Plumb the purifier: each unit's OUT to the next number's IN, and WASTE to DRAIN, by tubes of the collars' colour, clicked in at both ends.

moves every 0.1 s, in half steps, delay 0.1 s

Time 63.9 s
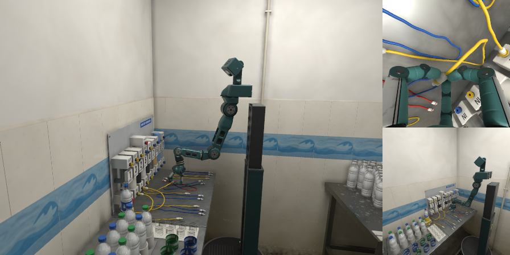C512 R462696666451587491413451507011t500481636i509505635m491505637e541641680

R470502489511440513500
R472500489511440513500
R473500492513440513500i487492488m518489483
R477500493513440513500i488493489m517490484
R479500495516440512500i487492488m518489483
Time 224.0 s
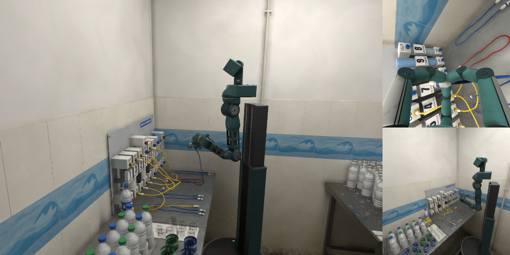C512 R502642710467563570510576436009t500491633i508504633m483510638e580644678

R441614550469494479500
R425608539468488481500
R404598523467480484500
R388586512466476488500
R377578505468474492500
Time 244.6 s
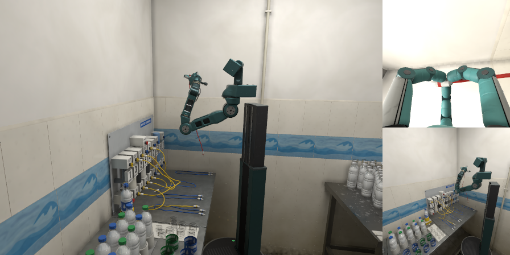C512 R498503734467474591428569494010t500491634i509505635m482510636e491595682

hold
hold
hold
hold
hold
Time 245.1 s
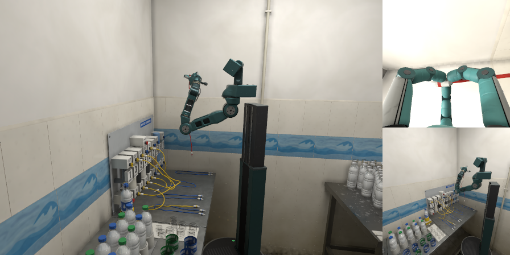C512 R498503734467474591428569494010t500491634i509505635m482510636e491595682

hold
hold
hold
hold
hold
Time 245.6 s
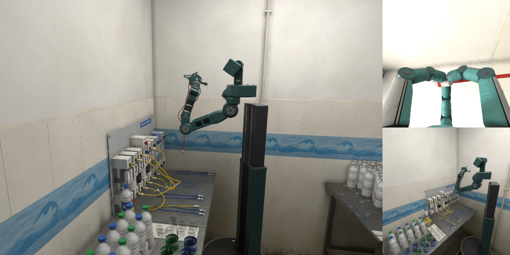C512 R498503734467474591428569494010t500491634i509505635m482510636e491595682

hold
hold
hold
hold
hold
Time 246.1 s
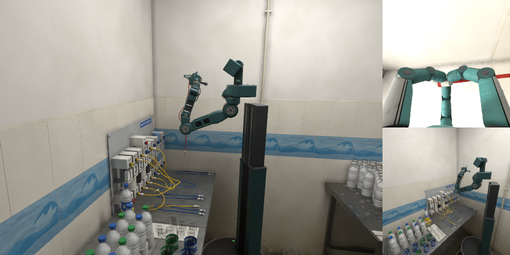C512 R498503734467474591428569494010t500491634i509505635m482510636e491595682

hold
hold
hold
hold
hold
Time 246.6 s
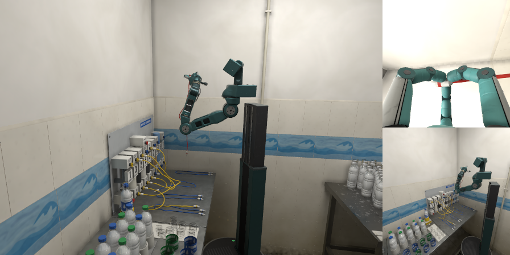C512 R498503734467474591428569494010t500491634i509505635m482510636e491595682

hold
hold
hold
hold
hold
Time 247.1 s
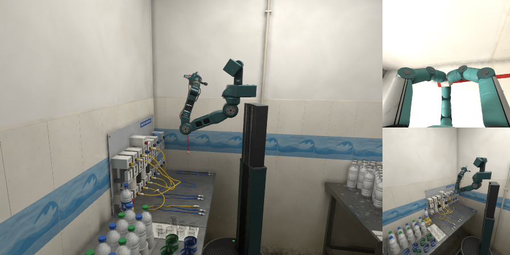C512 R498503734467474591428569494010t500491634i509505635m482510636e491595682

hold
hold
hold
hold
hold
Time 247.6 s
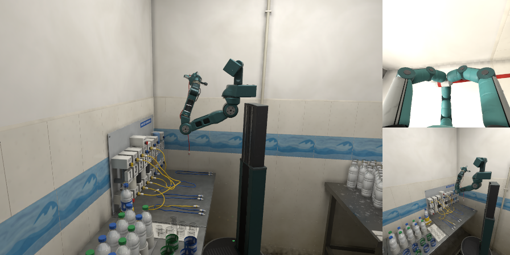C512 R498503734467474591428569494010t500491634i509505635m482510636e491595682

hold
hold
hold
hold
hold
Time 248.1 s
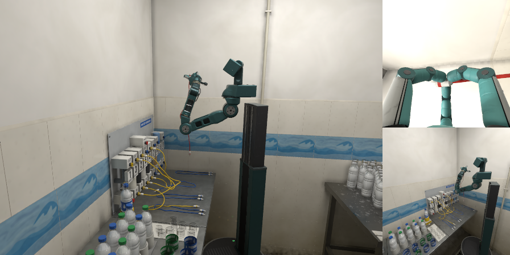C512 R498503734467474591428569494010t500491634i509505635m482510636e491595682

hold
hold
hold
hold
hold
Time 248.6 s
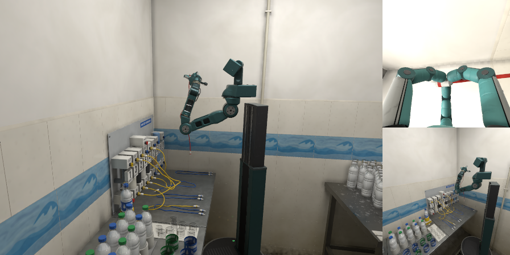C512 R498503734467474591428569494010t500491634i509505635m482510636e491595682

hold
hold
hold
hold
hold
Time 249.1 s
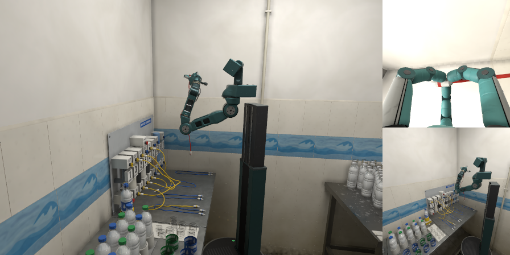C512 R498503734467474591428569494010t500491634i509505635m482510636e491595682

hold
hold
hold
hold
hold
R499508490494498502500
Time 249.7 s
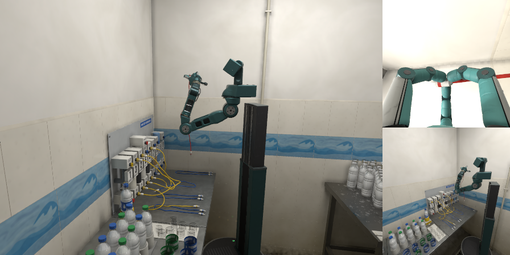C512 R498503734467474591428569494010t500491634i509505635m482510636e491595682

R497520480490498501500
R496530465484498503500
R499536456482498502500
R502540451480498503500
R504542452480498503500
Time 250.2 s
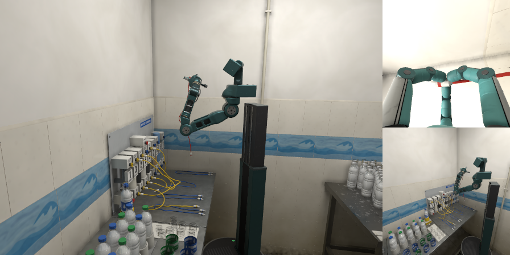C512 R497510727466484592427566484010t500491634i509505635m482510636e492596668

R508540455480500503500
R510538456480500503500
R512538456481500500500
R513536453482500502500
R517536452482500502500
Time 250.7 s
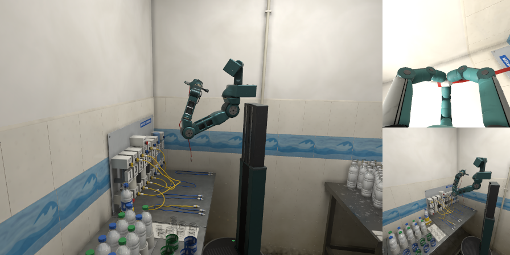C512 R499520715465499594425561473010t500491634i509505635m482510636e496597651

R520536453482500502500
R523534456484500501500
R523534458483500500500
R525534457483502500500
R527534457485502501500
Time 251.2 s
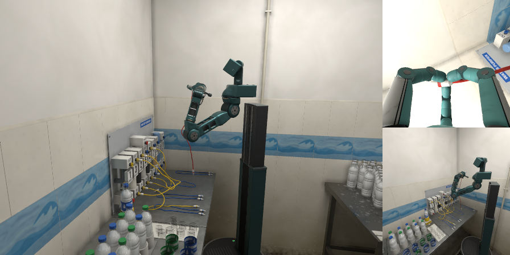C512 R505530703465512593425555464010t500491634i509505635m482510636e502598636

R527534455485500501500
R524538454485498499500
R518544449486494496500
R511554445487490494500
R502566440490484491500
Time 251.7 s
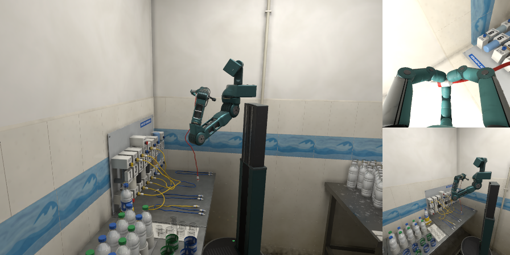C512 R510541690463524590426551456010t500491634i509505635m482510636e514602625

R494576434492478488500
R488586428494474487500
R484594423493470486500
R485602421494466483500
R484606419493464481500
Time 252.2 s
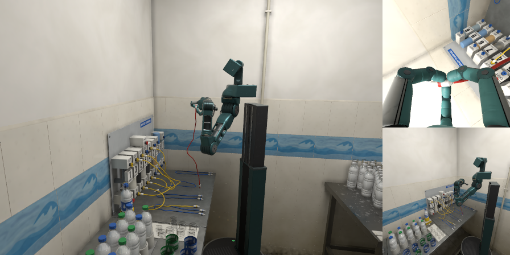C512 R507562672448534578443555439010t500491634i509505635m482510636e535620624

R487608420493462481500
R487608420493462481500
R487608420493462481500
R483606421493462481500
R481606422495460480500
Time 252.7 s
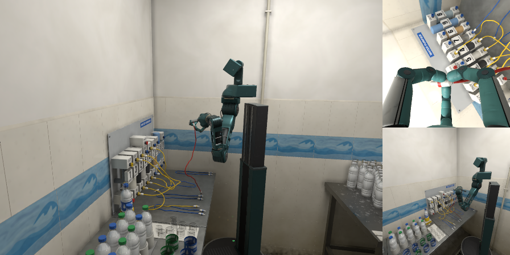C512 R503591650432546556475558423010t500491634i509505635m482510636e552633634

R477608423495460479500
R474608424495462479500
R470608426493464479500
R468610426490464478500
R468610426488466477500
